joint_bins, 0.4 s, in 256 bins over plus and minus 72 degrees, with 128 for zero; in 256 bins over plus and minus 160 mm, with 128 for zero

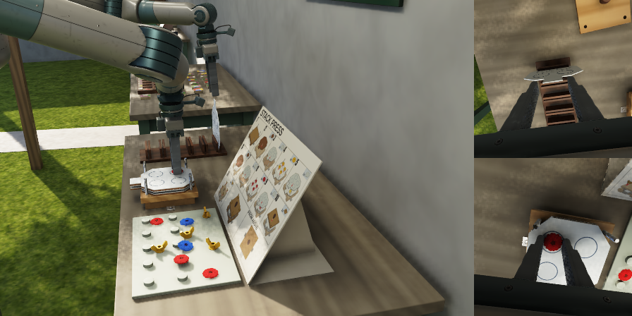R joints 70 1 -108 82 72 -70 86, 520 97 73, 0 0 -100, 3 -100 0, 33. L joints 69 49 -74 82 74 -84 31, 689 396 228, 8 0 -100, 0 -100 0, 52. Torso joints 916. Base. Camera 451 -1146 596, 19 91 -37, 98 -21 -2

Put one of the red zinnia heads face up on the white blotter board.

128 128 128 128 128 128 128 79 128 128 128 128 128 128 128 104 128 128 128 128
